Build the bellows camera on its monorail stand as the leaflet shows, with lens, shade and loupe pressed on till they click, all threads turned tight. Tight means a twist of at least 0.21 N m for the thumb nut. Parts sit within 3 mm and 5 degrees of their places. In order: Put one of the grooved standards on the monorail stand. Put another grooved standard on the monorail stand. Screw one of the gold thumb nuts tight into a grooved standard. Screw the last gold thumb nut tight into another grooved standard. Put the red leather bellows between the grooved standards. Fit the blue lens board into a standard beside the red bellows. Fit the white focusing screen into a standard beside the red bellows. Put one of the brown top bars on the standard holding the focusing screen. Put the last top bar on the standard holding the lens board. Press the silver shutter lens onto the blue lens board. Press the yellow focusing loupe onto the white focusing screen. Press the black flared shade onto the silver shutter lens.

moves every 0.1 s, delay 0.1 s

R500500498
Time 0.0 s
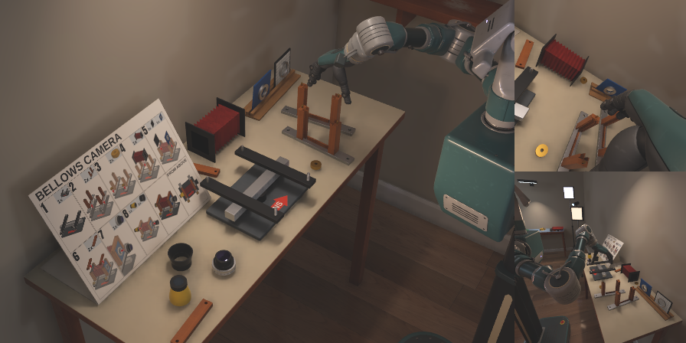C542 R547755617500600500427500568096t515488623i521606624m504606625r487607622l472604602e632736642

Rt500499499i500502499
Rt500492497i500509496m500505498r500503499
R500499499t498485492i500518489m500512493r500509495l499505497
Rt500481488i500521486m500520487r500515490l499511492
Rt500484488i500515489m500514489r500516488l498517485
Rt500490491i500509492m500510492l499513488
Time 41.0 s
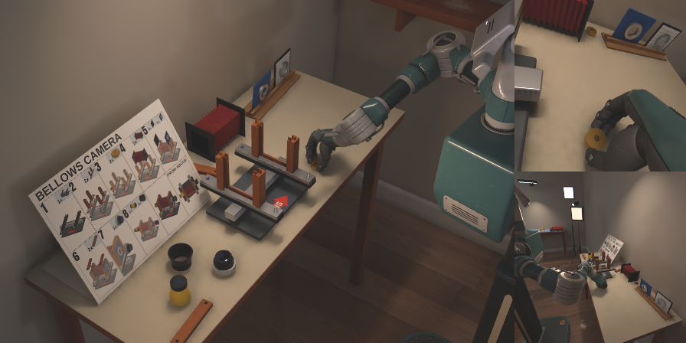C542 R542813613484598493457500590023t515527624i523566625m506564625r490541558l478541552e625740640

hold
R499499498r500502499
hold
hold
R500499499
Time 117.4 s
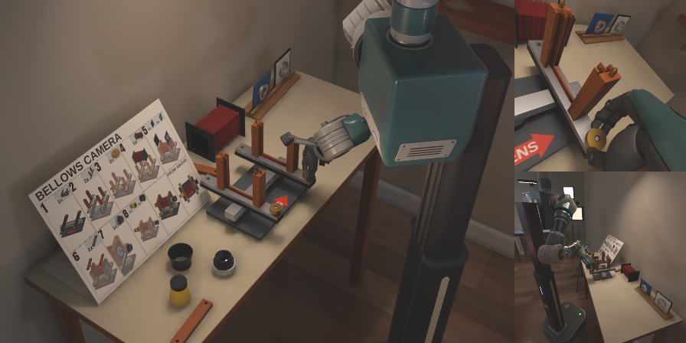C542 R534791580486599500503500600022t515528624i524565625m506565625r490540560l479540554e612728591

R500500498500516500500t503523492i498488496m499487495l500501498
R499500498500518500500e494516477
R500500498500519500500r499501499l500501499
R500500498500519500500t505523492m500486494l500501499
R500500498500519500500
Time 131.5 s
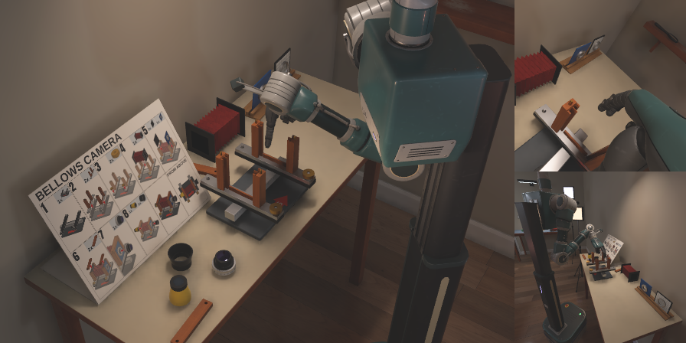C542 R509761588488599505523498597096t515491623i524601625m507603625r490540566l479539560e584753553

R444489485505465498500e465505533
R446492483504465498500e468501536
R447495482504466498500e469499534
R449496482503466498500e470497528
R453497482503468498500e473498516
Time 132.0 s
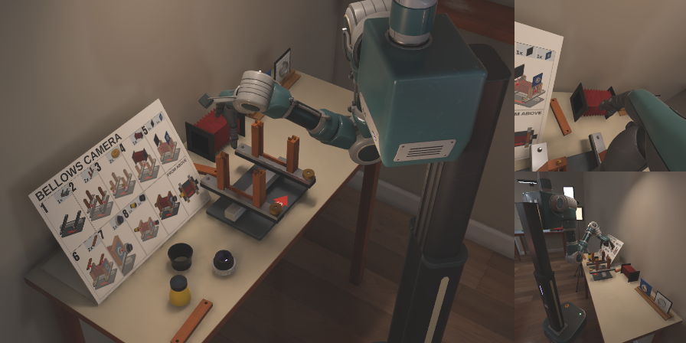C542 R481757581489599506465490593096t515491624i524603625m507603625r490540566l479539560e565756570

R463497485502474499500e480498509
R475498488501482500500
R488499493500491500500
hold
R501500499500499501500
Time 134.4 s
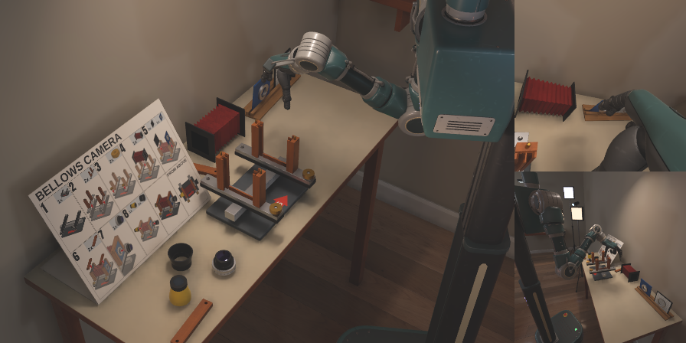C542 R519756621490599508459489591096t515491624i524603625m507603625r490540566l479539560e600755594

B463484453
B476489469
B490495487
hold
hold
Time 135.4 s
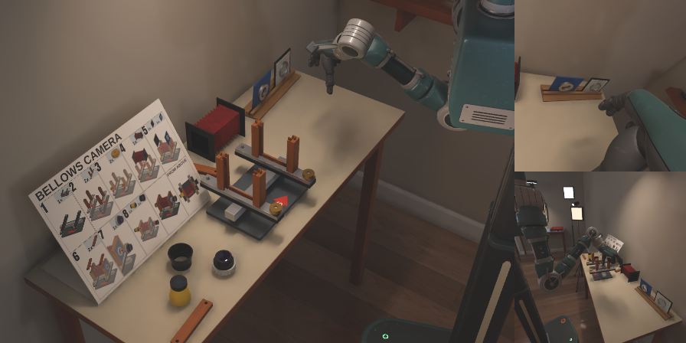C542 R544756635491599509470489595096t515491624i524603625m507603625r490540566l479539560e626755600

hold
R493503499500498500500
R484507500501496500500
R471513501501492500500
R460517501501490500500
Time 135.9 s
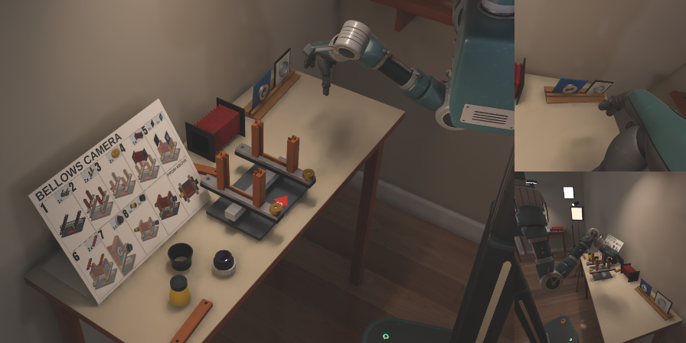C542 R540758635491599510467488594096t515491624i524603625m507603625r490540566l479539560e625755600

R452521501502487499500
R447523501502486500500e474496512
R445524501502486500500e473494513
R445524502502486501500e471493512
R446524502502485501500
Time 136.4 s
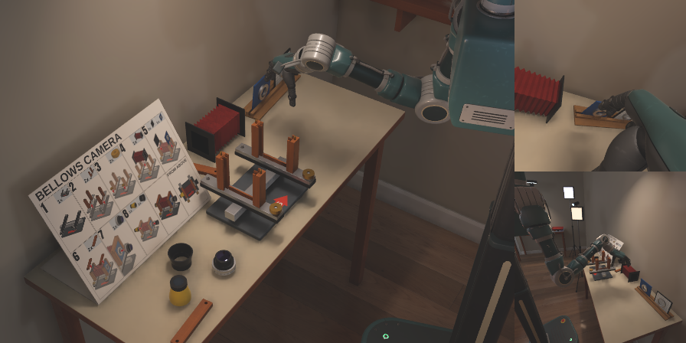C542 R514769637490599510447486584096t515491624i524603625m507603625r490540566l479539560e612753605

R446524502502485501500
R445524502502485500500
R445524502502486500500
R449522502502487501500
R454520501501488501500
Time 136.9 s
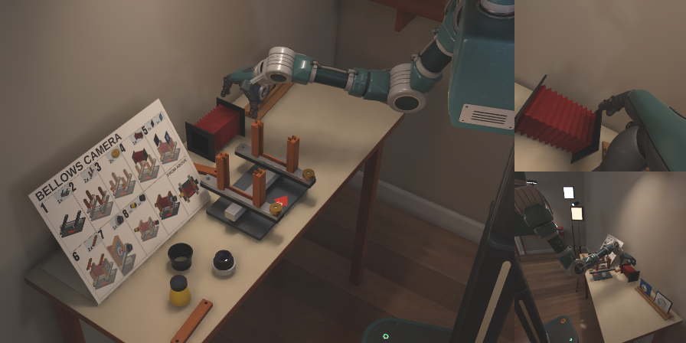C542 R486781638488599511428484567096t515491624i524603625m507603625r490540566l479539560e595748609

R465515500501490501500
R476510499501493501500
R489504499
hold
hold
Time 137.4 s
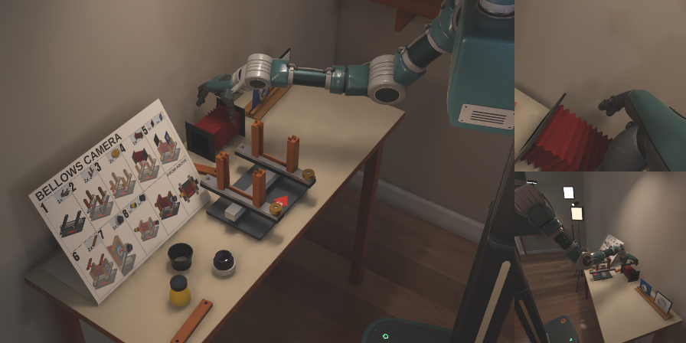C542 R473787639487599510420483558096t515491624i524603625m507603625r490540566l479539560e583742610

R501500499
hold
hold
R501506497500499501500
R501513497t500502501i500498500m500498500
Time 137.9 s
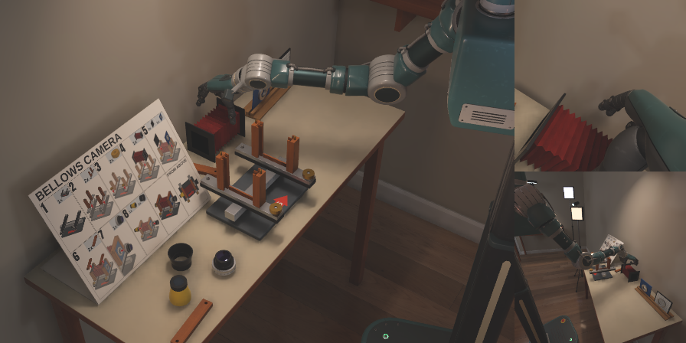C542 R473787639486598510420483558096t515491624i524603625m507603625r490540566l479539560e583742610

R501521498
R499522500
R498522500
R498518500
R499510500
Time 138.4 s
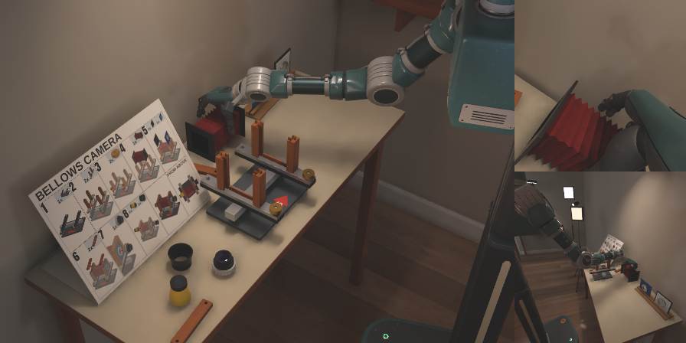C542 R472798639485598510420482557094t515492624i524601625m507601625r490540566l479539560e581742608

hold
R501499499500500500500
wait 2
Rt500504500i500494500m500495500
hold
Rt500503500i500495500m500495500
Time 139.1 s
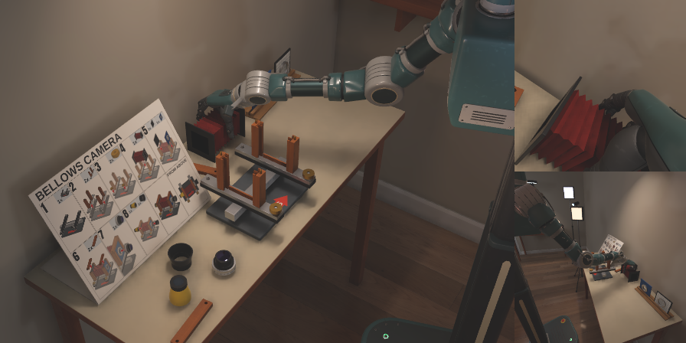C542 R472800639485598510420482557091t515494625i524599625m507600625r490540566l479539560e580742608

Rt500503500i500495500m500495500
Rt500504500i500495500m500495500
Ri500495500m500495500
Rt500503500i500495500m500495500
Rt500503500i500495500m500495500
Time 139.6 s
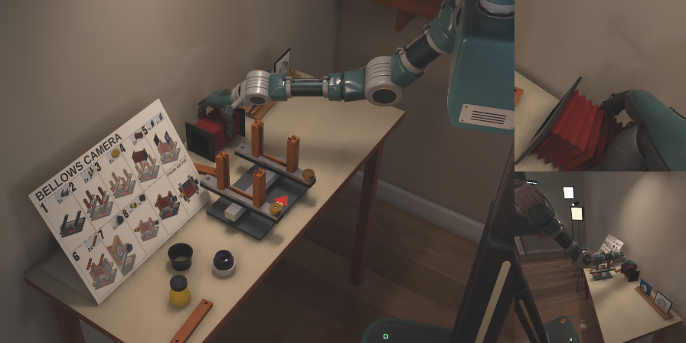C542 R472800639485598510420482557076t515500625i524590625m506591625r490540566l479539560e580742608

Rt500503500i500495500m500495500
Rt500498500i499500500m500495500
Rt500503500i500498500m500499500
Rt500513500i500495500m500496499r500500498l500500498
Rt501522500i500490500m500493499r500500497
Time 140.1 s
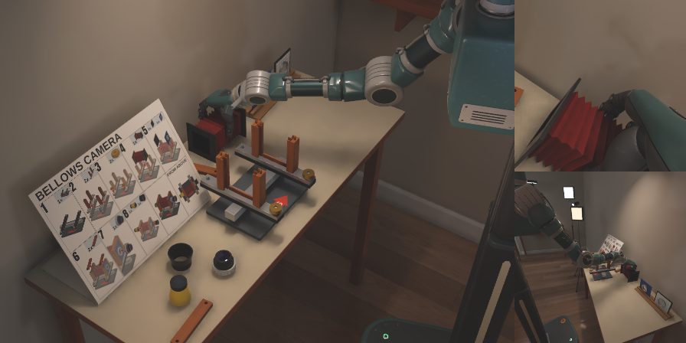C542 R472800639485598510420482557072t515500625i523587625m506586625r490540566l479539560e580742608

Rt501521500i499489500m500491499l501500497
Rt501521499i499488499m500489498r500500497
Rr500500497l501500498
Rr500500497l500500498
Rt501522499i499489500m499490499r500500497l500500498
hold
R501498499r500501497l500501498
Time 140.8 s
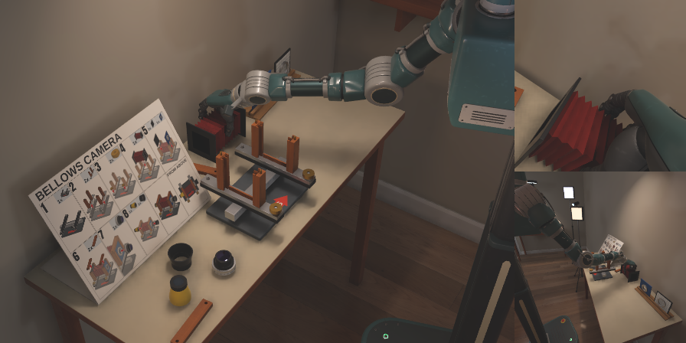C542 R472800639486598510420482557068t515503624i524585625m507586625r490540560l479540555e580742608

R501491499
R501481498
R502468495r499501499l500501498
R504459490e507501507
R507451483
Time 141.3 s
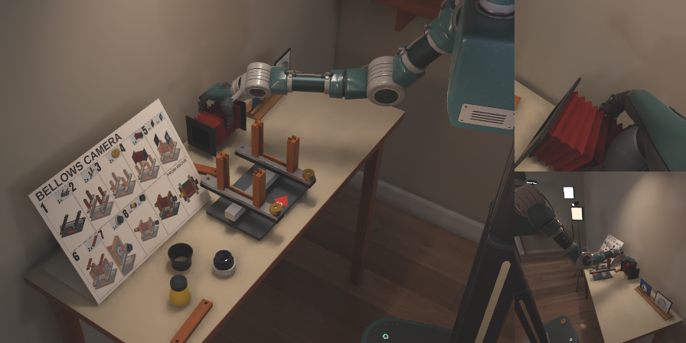C542 R472791638485598510420482557068t515503624i524585625m506586625r490541557l478541552e582742608

R509448476r500501499
R510446471
R511448467
R511451462e496500494
R511454458e493496502
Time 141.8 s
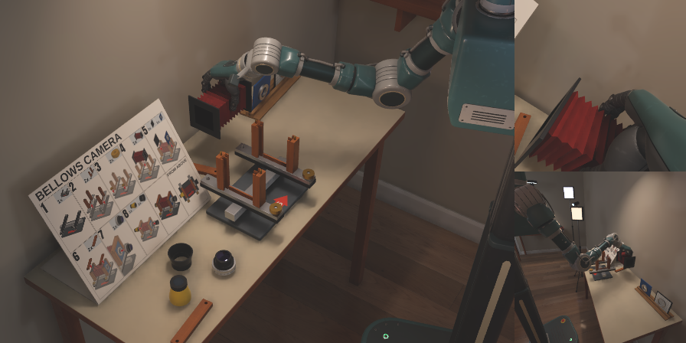C542 R476768628485598510420482557068t515503624i524585625m506586625r490542556l478541551e585744608

R511458454500500499500e490494502
R513463451e489493503
R517469448e490495498
R523474447e492496500
R529483447500500499500e497501494
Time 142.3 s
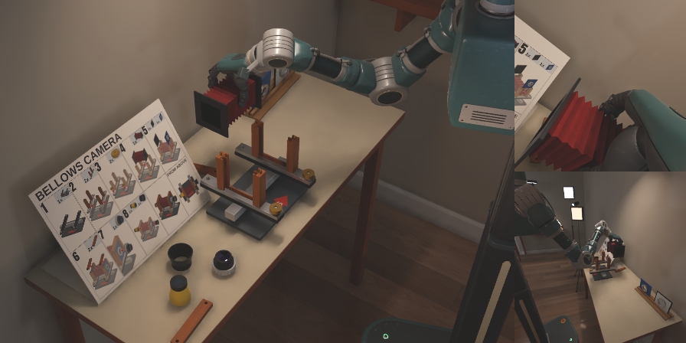C542 R484748603486598510420482557068t515503624i524585625m506586625r490542556l478541551e582742608

R533491449e502506487
R534499452500500499500e507510482
R531505458
R520511473
R509516487500500499500
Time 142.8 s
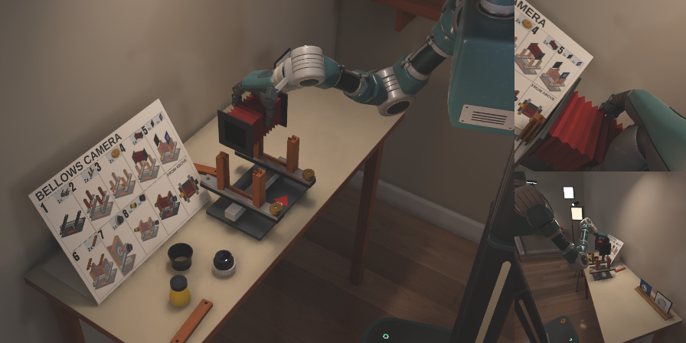C542 R499746580486599511420483557068t515503624i524585625m506586625r490542556l478541551e584746602

R502513497
hold
hold
hold
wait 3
R503500498499499501500
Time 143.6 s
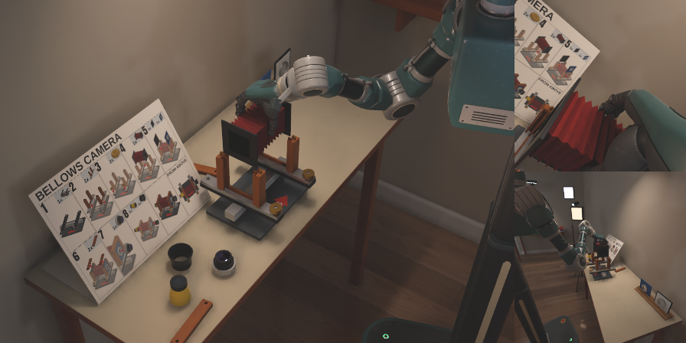C542 R500750579487599510420484557068t515503624i524585625m506586625r490542556l478541551e587747601

R504501498
R504503498499499501500
R502505498
R501506498
R501506499
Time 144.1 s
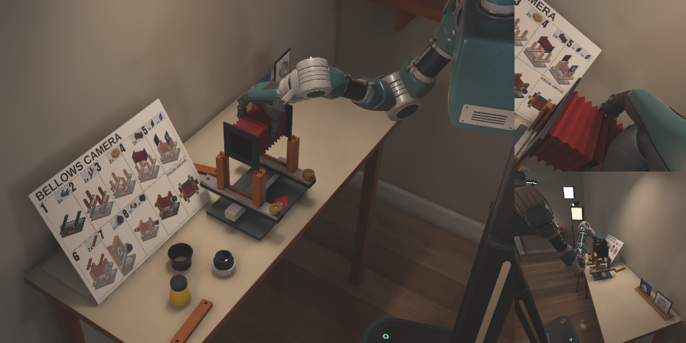C542 R501752578486599509419483556068t515503624i524585625m506586625r490542556l478541551e589748601

R501505499
R501504499
hold
hold
hold
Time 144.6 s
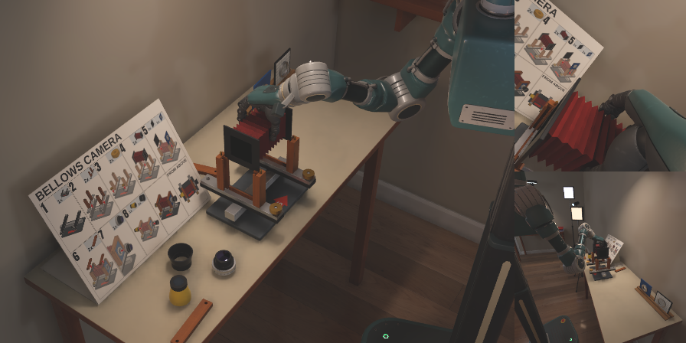C542 R501754579486599509419483556068t515503624i524585625m506586625r490542556l478541551e590749602

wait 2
R501501498
R501507498
R501514498
R501521499
R501524499
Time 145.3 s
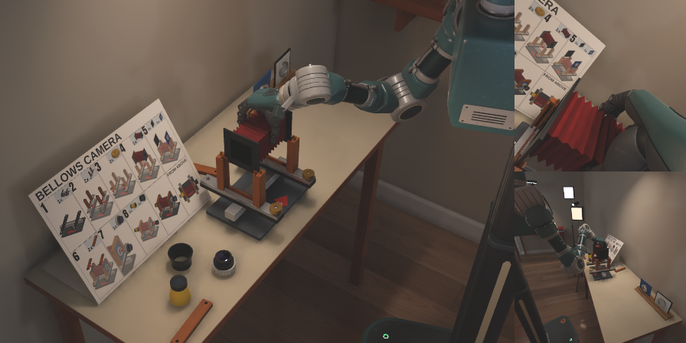C542 R501757578486599509419483556068t515503624i524586625m506586625r490542556l478541551e592749601

R501525499e510502503
R501525499e508502504
R501525499e508502502
R501525498e508503500
R501522498
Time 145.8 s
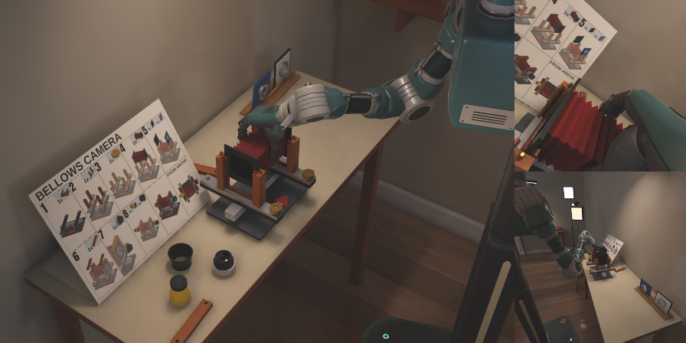C542 R501769579486599509419483556068t515503624i524586625m506586625r490542556l478541551e597751602

R501519498
R501511499
hold
hold
hold
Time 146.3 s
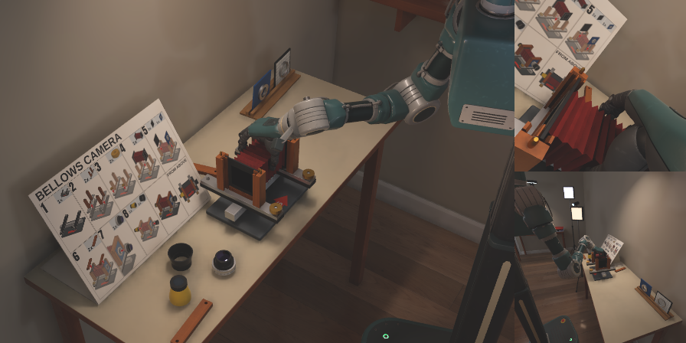C542 R501777578486599509419483556068t515503624i524586625m506586625r490542556l478541551e599752602

hold
R501500498t502516500i499491499m501493499
Rt500506500i500497500m500497500
Rt500499500i500501500m500501500
Rt500499500i500501500
Rt500498500i500502500m500502500
Rt500498500i500502500m500502500
Rt500495500i500507500m500507500r500499501l500499501
R500499499t500493500i500510500m500511500r500497503l501497503
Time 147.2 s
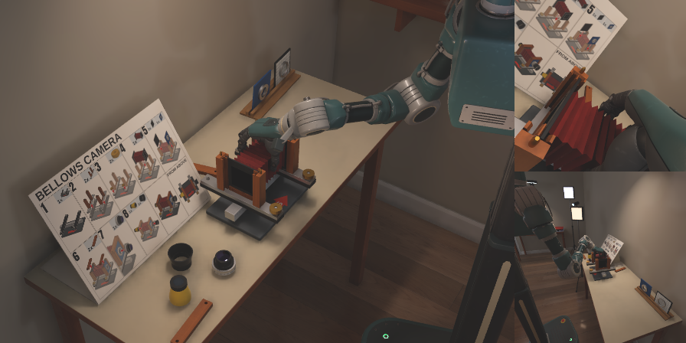C542 R501777578486599509419483556074t515500624i524589625m506589625r490542556l478541551e599752602

Rt500496500i500509500m500509500r500498506l500498505
hold
Ri500501500r500500503l500500502
Rr500500502l501501503
Rr500500502
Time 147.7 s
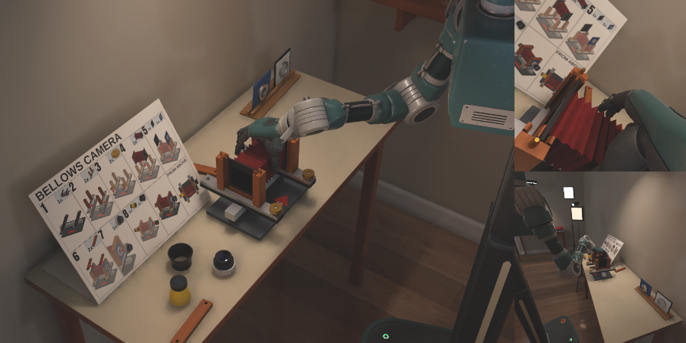C542 R501777578486599509419483556090t515494624i524600625m506599625r490540562l478539556e599752602

Rr500500502l500500503
Rr500500502
Rr500500502
R502495499l501500501
R503487498
R504477503t500506500i500494500m500494500
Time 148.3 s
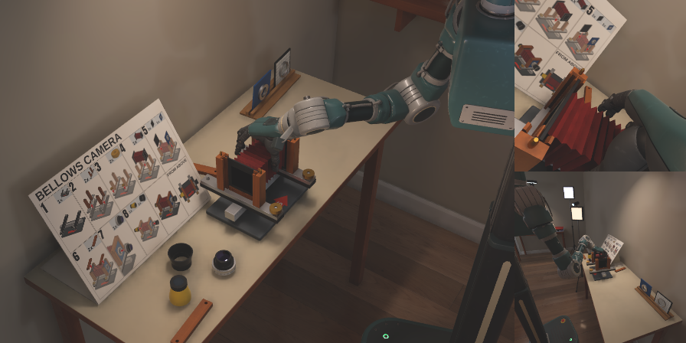C542 R501776578486599509419483556090t515494624i524599625m506599625r490540566l479539560e599752602

R504470512t500511500i500489500m500489500
R504469528t500512500i500489500m500488500
R504475543i500489500m500488500e504490531
R504484555500499499500t500496500i500488500m500488500
R503493560499499499500i500489500m500488500
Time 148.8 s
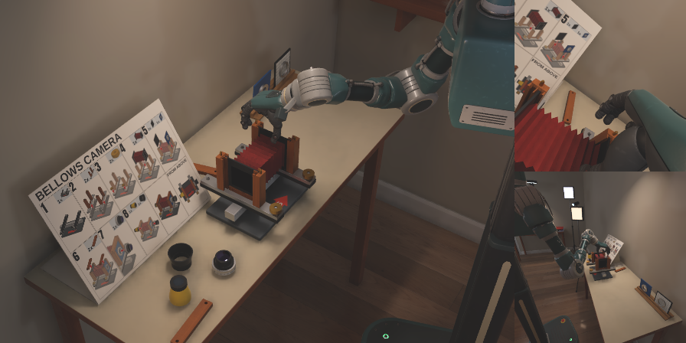C542 R503763591486599509419483556062t515507624i524584626m506584625r490540566l479539560e599749609

R503501560499499499500t500494500i500488500m500488500
R503506559499499499500t500502500i500500499m500500499
R503510559499498498500t500512500i500499499m500500499r500500499l500500499e519484534
R503512560499498498500t500504500i500495500m500495500r500501500l500500499e518482532
R503513560499498498500t500506500i500496501m500496501l500499500e516482529
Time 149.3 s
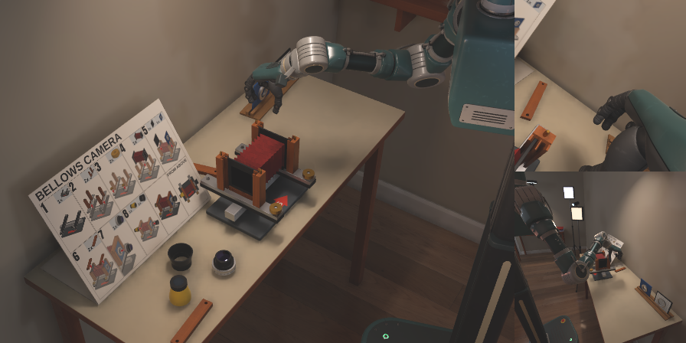C542 R504766622489599506417487554052t515508625i524574625m506575625r490540565l479539559e608743626

R503515559499498499500t500508500i500496501m500496501r500500501l500500501e514483524
R503516558499498499500t500512500i500497500m500497500e511483522
R504515558499499499500t500512500
R504515558499499498500t500503499i500497499
R503515559t501509498i499494498m500495498r500500498l500500498
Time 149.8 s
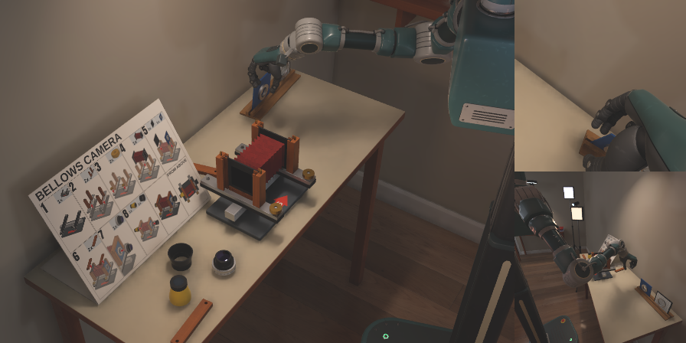C542 R505773649491600504415490552034t515519625i524568626m506568625r490540566l479539560e614734638

R502514557500498499500t500502500i500499500m500499500r500500499l500500499
R502512554t500504501i500502501r499500500
R503509545500499500500t500500501i500502501r500500501
R503506532t500509498i500497499m500497499r500500499l501500499
R502502518t500502500i500501500m500501500r500500501l501500500
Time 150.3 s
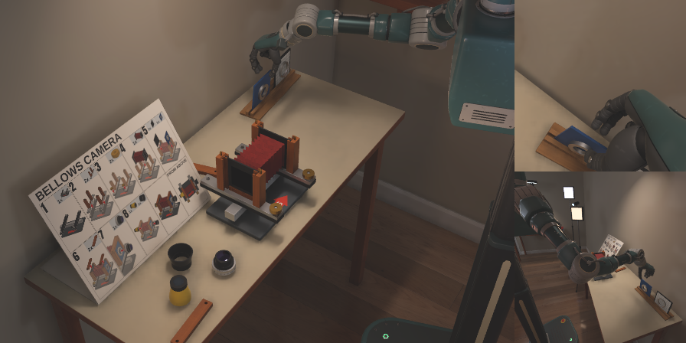C542 R506780677493600502414493550027t515524625i523567625m506566625r490540566l478539559e612727645

R501500506l500500501
Rr500500501l500500501
hold
hold
R499508499t500502500i500498500m500498500
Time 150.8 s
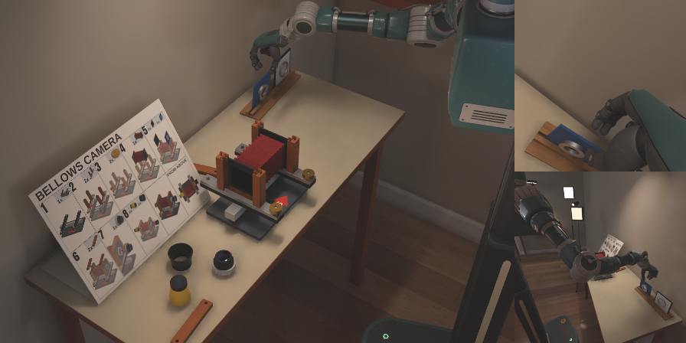C542 R506781682493600503414493550026t515526625i523568625m506567625r490540566l479539560e611726645

R497517500t500506499r500500499
R496522500t500501500r500500499
R498520499r500501500
R500512499r500500501
hold
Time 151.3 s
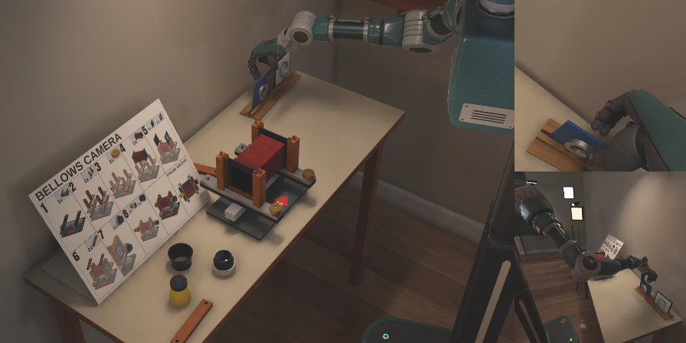C542 R505790682493600502414493550022t515529624i523566625m506565625r490540566l479539560e608728643

R501499499
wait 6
Rt500506500i500495500m500495500
hold
Rt500506500i500495500m500495500
Rt500505500i500495500m500495500
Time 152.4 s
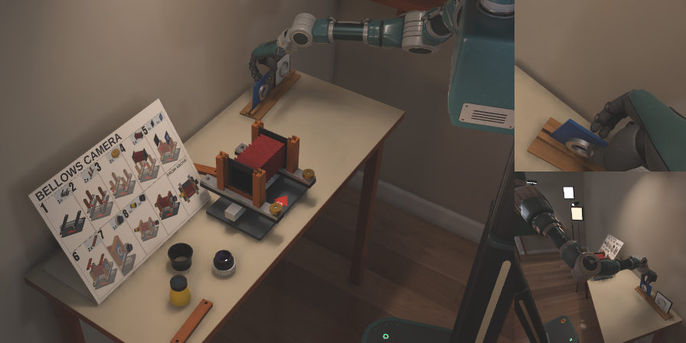C542 R505790682493600503414493550013t515533625i523561625m506561625r490540567l479539560e607729642

Rt500505500i500495500m500495500
Rt500505500i500495500m500495500
Rt500505500i500494500m500495500
Rt500502500i500494500m500495500
Rt500505498i500498499m500498499r500500499
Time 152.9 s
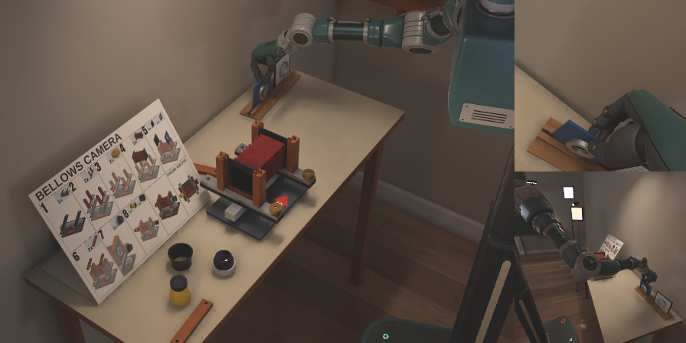C542 R505790682493600503414492550002t515538625i524555626m506555626r490540567l479539560e607729642

R500499499t501512496i499497498m500497498r500500497l500500498
Rt502518493i498496497m499496496l501500497
Rt501516494i498494497m499494496r500500497
Ri498492497m499492496r500500497l501501497
Rr500500497
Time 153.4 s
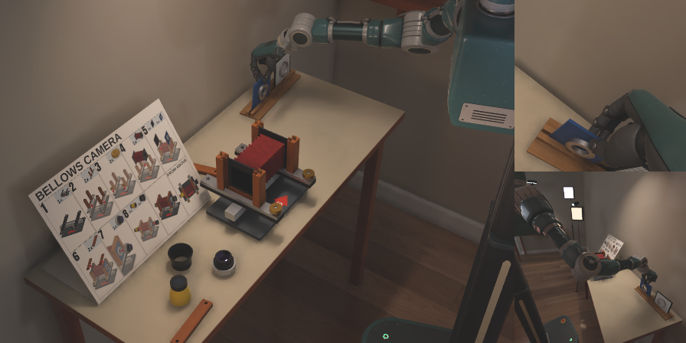C542 R505790682493600503414493550000t515540624i523555625m506555625r490540563l479539557e607729642

Rr500500497l500500498
Rr500500497l500500498
hold
R501497498r500501497l500501498
R501489498
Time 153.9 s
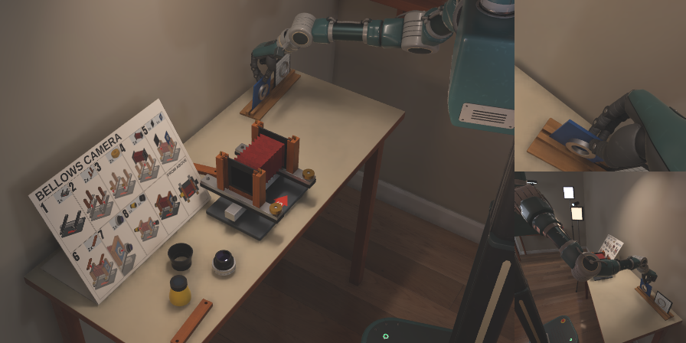C542 R505790682493600503414493550000t515540624i523555626m506555625r490540559l479540553e607729642

R501480495500499500500
R502472485500495499500r499501499l500501499
R502468470500489499500
R503468455500482499500
R504472444499477499500r500502499l500500499
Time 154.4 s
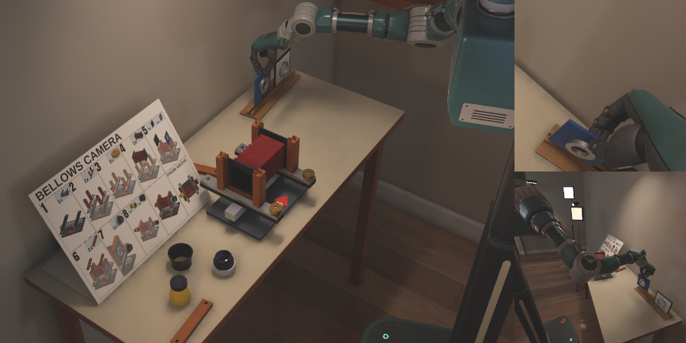C542 R505779675493600502409493541000t515540624i523555626m506554625r490541557l478542552e611726645

R504474440499474498500
R504473439499473498500
R504472439500471498500
R504472439500470498500
R504471440500470498500
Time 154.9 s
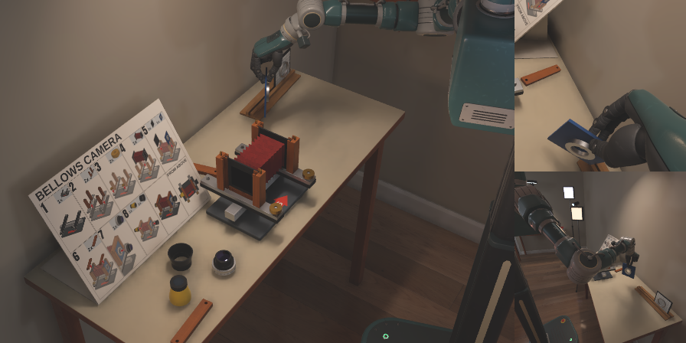C542 R507765646496600500400496497000t515540624i523555626m506554625r490543556l478542551e616721650

R505471439499470498500
R505470440499470498500
R505469440500470498500
R504467441500470499500
R505466442500471499500
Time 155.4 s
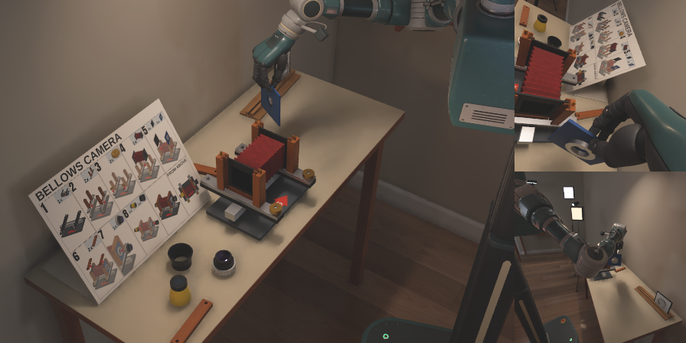C542 R510751617499600500415499448000t515540624i523555626m506554625r490543556l478542551e609718651

R506466446500472499500
R506470452501475499500
R504487467500483499500
R502505481500491499500
R502511493
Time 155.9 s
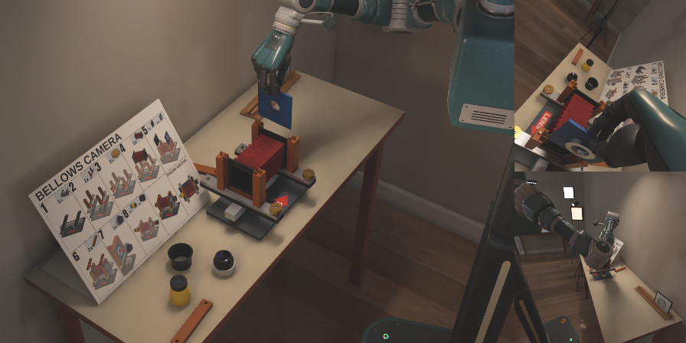C542 R512739595500600501442501419000t515540624i523555626m506554625r490543556l478542551e594718647

hold
hold
hold
hold
hold
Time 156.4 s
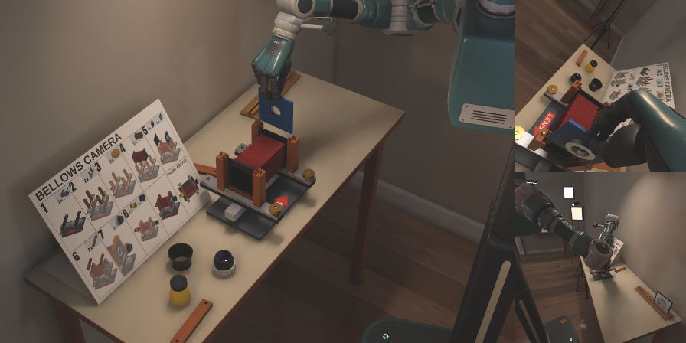C542 R512742594501600501443501418000t515540624i523555626m506554625r490543556l478542551e594719646

R502499500499499501500
R503500500498499502500
R504501500497499503500
R504501500497499502500
R503500499498499501500
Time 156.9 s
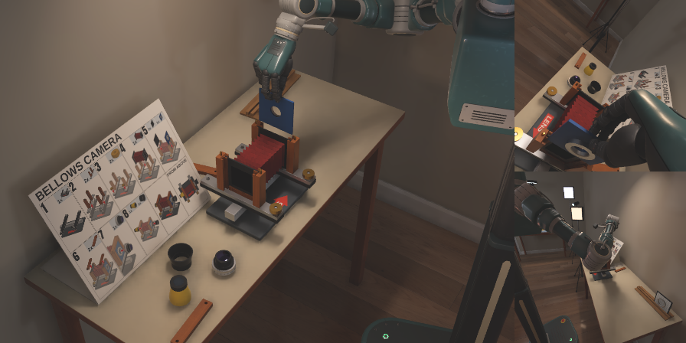C542 R513742595498600498444497417000t515540624i523555626m506554625r490543556l478542551e596719647

hold
hold
hold
R501499499
hold
hold
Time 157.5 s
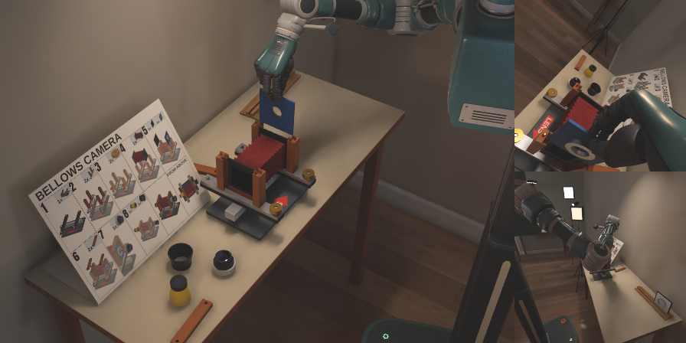C542 R513742595498600496444496417000t515540624i523555626m506554625r490543556l478542551e597719647

hold
hold
R501500498
Rt502514495i499491497
hold
hold
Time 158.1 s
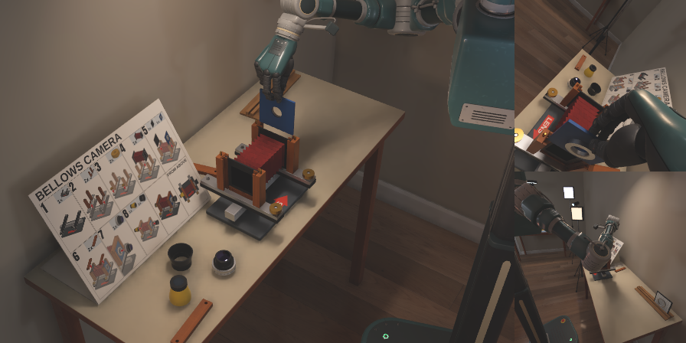C542 R513742595498600496444496417000t515540624i524554626m506554625r490543556l478542551e597719647

R501501499
R501503499
R501505499
R501505499
R501505498
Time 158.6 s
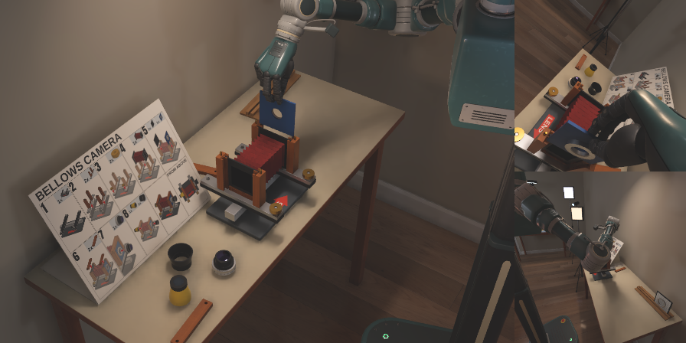C542 R513744595498600496444496417000t515540624i524554626m506554625r490543556l478542551e598720647

R501505498
R501506498
R501506499
hold
hold
